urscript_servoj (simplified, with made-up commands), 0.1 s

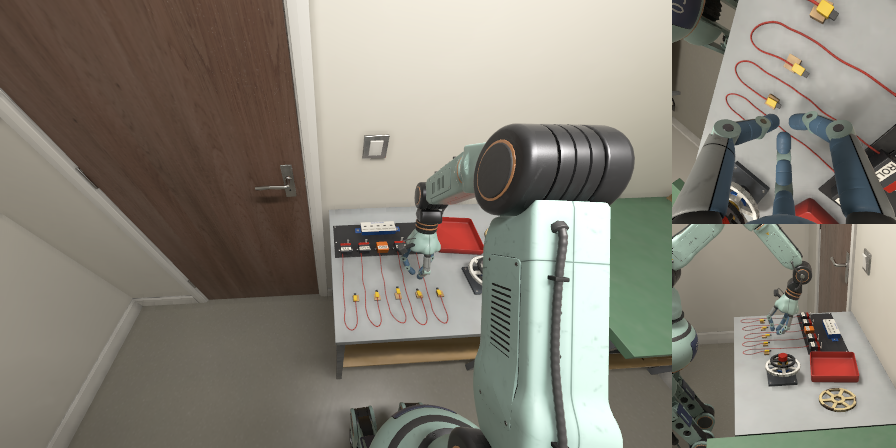R joints 9 34 99 -2 62 -6, 399 -75 65, -39 2 -92, 92 -3 -39, 14, tips 0 -15 145, 13 8 144, -14 8 144. Torso joints 287. Base. Camera 51 205 688, 68 -4 -74, -6 -100 0
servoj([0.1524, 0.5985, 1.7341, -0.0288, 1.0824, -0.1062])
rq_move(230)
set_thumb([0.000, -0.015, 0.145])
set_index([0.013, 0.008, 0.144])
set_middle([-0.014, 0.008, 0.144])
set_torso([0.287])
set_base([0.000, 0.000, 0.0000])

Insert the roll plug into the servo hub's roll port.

servoj([0.1681, 0.6226, 1.7550, -0.0490, 1.0638, -0.1231])
rq_move(215)
set_thumb([0.000, -0.020, 0.147])
set_index([0.017, 0.009, 0.147])
set_middle([-0.016, 0.009, 0.146])
